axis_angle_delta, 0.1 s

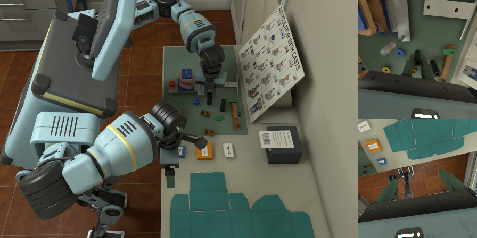R 375 -328 278, 0 0 -100, 0 -100 0, 110. L 531 142 53, 1 1 -100, 97 -26 0, 19. Base. Camera 397 -911 1206, 0 63 -78, 100 -2 -1

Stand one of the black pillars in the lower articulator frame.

right position: 0.0 0.0 0.0
left position: 0.0 0.0 1.0; rotation: -0.84 0.41 -0.36 0.1; gripper: 1.1
base: 0.0 0.0 0.0
